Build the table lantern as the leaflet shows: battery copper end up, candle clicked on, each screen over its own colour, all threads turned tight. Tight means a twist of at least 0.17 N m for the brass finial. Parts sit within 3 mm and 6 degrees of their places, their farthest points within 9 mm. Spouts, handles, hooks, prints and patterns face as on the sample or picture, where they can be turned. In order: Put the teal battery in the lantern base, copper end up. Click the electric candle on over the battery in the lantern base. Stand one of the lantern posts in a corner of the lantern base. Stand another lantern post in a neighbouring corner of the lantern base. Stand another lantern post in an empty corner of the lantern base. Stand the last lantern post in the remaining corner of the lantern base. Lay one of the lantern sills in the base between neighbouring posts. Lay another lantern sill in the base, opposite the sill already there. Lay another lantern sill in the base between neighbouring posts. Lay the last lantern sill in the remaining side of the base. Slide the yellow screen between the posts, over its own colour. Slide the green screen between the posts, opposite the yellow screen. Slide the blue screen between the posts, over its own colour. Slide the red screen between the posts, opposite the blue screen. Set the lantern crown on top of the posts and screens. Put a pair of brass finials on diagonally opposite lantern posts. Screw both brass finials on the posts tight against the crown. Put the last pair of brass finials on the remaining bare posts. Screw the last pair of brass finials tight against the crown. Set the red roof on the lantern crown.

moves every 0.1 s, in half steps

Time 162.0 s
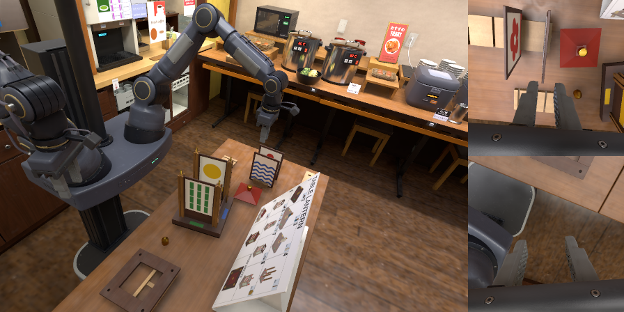C538 R416618355500600501501501400042e346535380 L543635455501600502456502410018e481544489

L503500505
hold
hold
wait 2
L498498499
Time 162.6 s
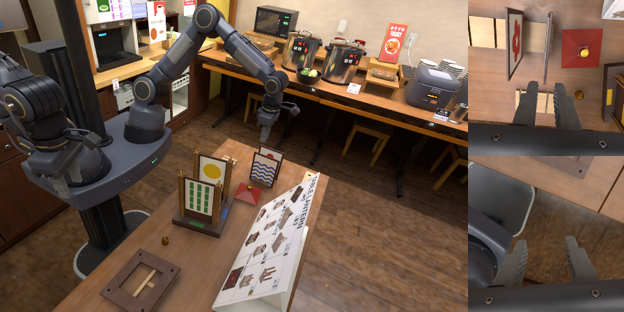C538 R416618355500600501501501400042e346535380 L543635455501600502456502410018e482544489

L497498497
hold
hold
hold
